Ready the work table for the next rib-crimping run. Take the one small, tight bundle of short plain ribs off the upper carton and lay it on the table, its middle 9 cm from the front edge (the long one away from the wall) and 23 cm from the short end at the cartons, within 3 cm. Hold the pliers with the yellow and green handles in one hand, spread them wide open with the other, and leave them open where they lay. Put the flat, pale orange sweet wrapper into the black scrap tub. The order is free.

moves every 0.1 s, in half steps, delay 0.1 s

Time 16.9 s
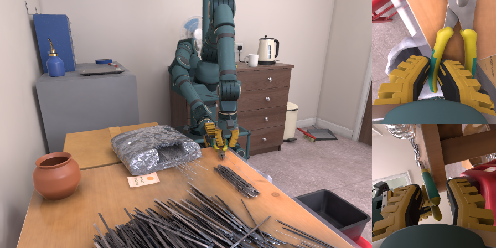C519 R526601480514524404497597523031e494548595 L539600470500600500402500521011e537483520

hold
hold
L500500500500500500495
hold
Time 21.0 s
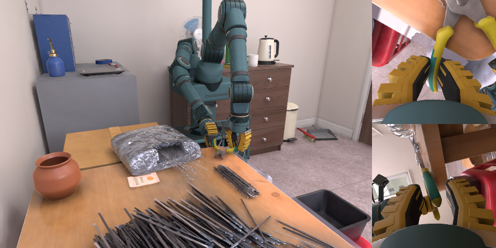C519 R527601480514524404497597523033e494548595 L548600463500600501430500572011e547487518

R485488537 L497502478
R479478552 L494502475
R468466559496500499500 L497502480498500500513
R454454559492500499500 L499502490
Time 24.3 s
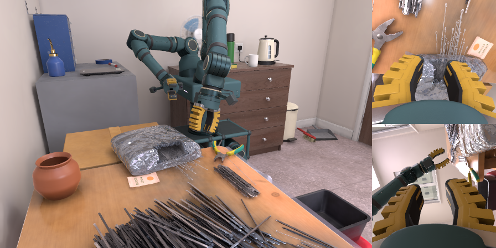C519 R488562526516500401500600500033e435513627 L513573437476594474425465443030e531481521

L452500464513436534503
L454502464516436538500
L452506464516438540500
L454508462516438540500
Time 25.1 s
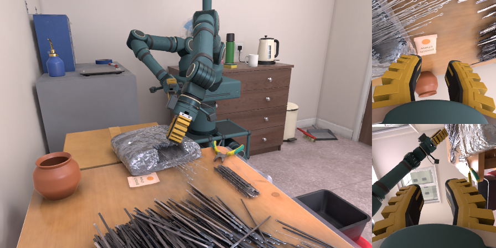C519 R488562526516500401500600500033e435513627 L492574421458583463527472408035e522497515

L463514471513442536503
L464518473513446533500
L464528473509460523500
L462544473504482512500
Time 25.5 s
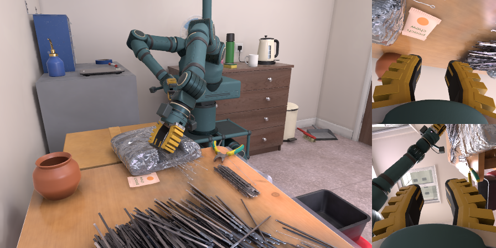C519 R488562526516500401500600500033e435513627 L483577415455576452569495428035e517505513

L465550479
L474548488
L485530494
L496514499
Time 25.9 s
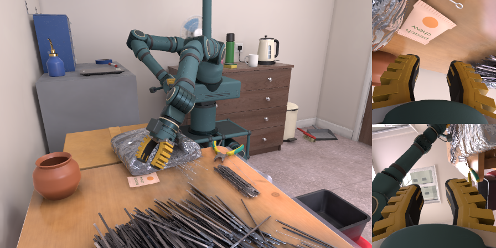C519 R488562526516500401500600500033e435513627 L476587410455574450574500433039e513521512

hold
L500500500
hold
L500512500502496498500
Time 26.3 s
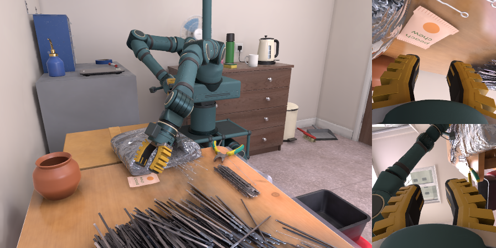C519 R488562526516500401500600500033e435513627 L475589410455574450574500433039e513523512

L500530500507488495500
L500538500509486493500
L500538500505488495500
L498532502504492497500
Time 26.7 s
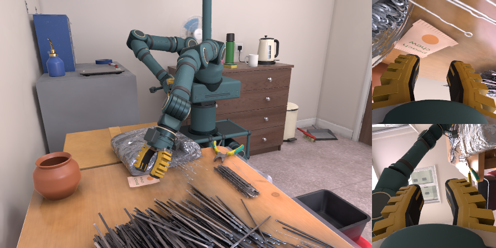C519 R488562526516500401500600500033e435513627 L475594410461578451579500438039e511529512

L500526500
L500516500
hold
L502512500500500498460
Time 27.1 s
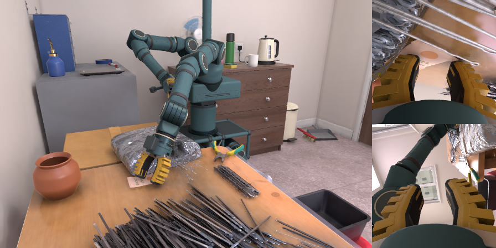C519 R488562527516500401500600500033e435513627 L475598410463579450581501441039e510534513

hold
hold
hold
hold
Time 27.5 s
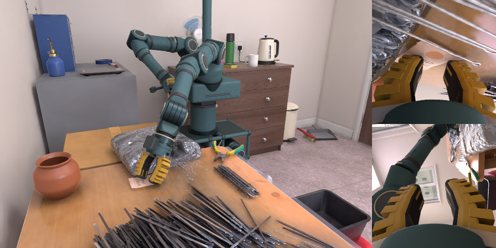C519 R488562526516500401500600500033e435513627 L475598410463579450581501441019e510535513

hold
hold
hold
L502504502
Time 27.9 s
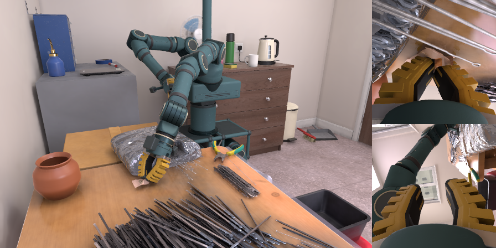C519 R488562526516500401500600500033e435513627 L475599410464579450581500441000e510535513

L502492502
L502478500
L500462500
L500450500
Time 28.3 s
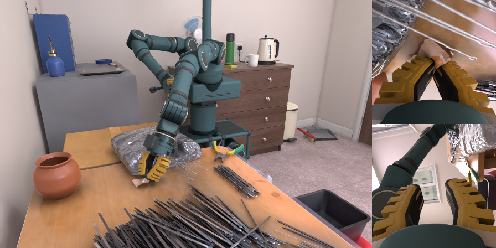C519 R488562526516500401500600500033e435513627 L475597410464579450581500441000e510531513

L500446500
L500458500
L498480500
hold
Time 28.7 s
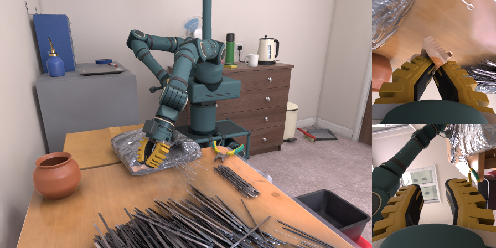C519 R488562526516500401500600500033e435513627 L475586410464579450581500441000e509521513

hold
hold
hold
hold
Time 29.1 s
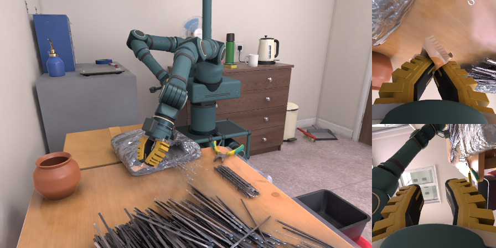C519 R488562526516500401500600500033e435513627 L475586410464579450581500441000e509521513

hold
hold
hold
hold
hold
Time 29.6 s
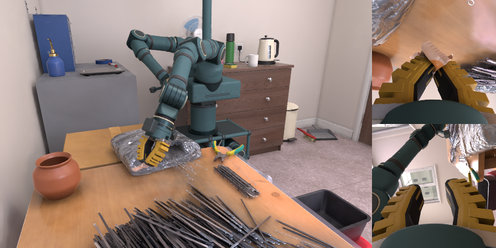C519 R488562526516500401500600500033e435513627 L475586410464579450581500441000e509521513

hold
hold
hold
hold
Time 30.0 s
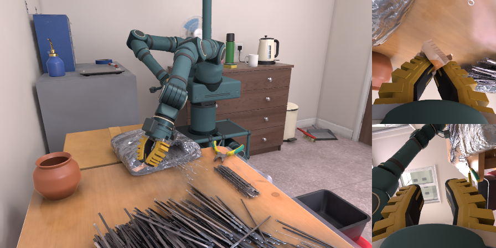C519 R488562526516500401500600500033e435513627 L475586410464579450581500441001e509521513

hold
hold
L523482503
L547464505
